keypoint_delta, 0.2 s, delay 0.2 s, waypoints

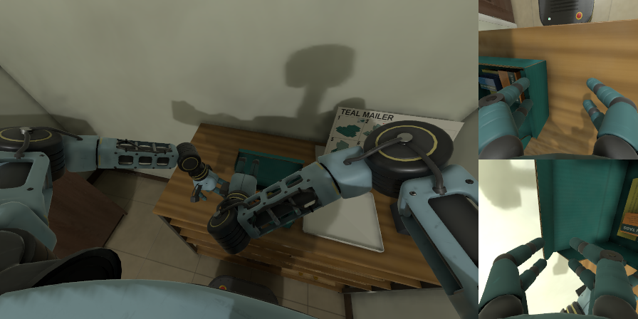R 30 444 305, 22 38 90, -9 93 -37, 34, tips 19 -26 131, 19 24 131, -19 23 131, -19 -26 131. L -84 623 312, 30 95 -7, -92 31 23, 80, tips 19 48 131, 19 -49 131, -19 -49 131, -19 48 131. Base. Camera 1546, 0 79 61, 100 0 0

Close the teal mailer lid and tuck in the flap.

R511436547500526495496530477t500498500i500504500m500505500r500497500 L504508499502495498476512505t500500500i500514502m500508501r500500500 B500499500
